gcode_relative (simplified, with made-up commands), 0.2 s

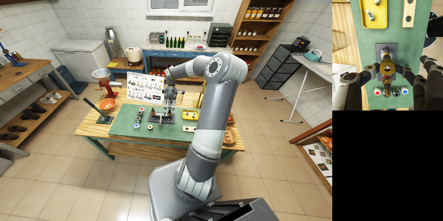R 600 -108 236, -4 2 -100, -88 48 4, 36, tips 0 -31 175, 30 94 176, 0 28 178, -30 94 176. Base. Head -19 49. Camera 14 131 896, 62 -21 -75, -33 -94 0

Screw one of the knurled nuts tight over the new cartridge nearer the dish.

G91 G1 X-0.9 Y0.6 Z-12.0 A0.0 B0.0 C0.0 S20.9
